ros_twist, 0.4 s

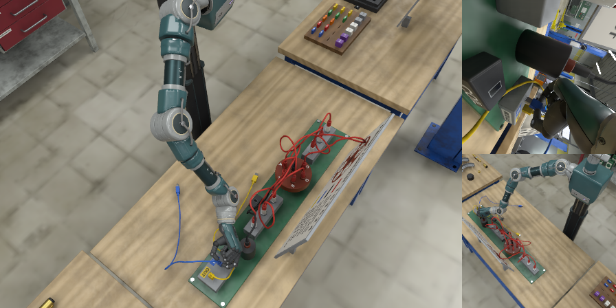R 441 -665 879, -16 -91 -37, 99 -14 -6, 6, tips 18 32 107, 18 60 108, 6 46 62, -10 43 55, -22 42 51. Base. Camera 720 -949 2181, -29 44 -85, 87 49 -5

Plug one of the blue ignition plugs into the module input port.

twist: {linear: {x: 0.000, y: 0.000, z: -0.013}, angular: {x: 0.00, y: 0.00, z: 0.00}}
gripper: {position: 0.000}
thumb: {thumb_x: 0.000, thumb_y: 0.000, thumb_z: 0.000}
index: {index_x: 0.000, index_y: 0.000, index_z: 0.000}
middle: {middle_x: 0.000, middle_y: 0.000, middle_z: 0.000}
ring: {ring_x: 0.000, ring_y: 0.000, ring_z: 0.000}
little: {little_x: 0.000, little_y: 0.000, little_z: 0.000}
cmd_vel: {linear: {x: 0.000, y: 0.000}, angular: {z: 0.000}}
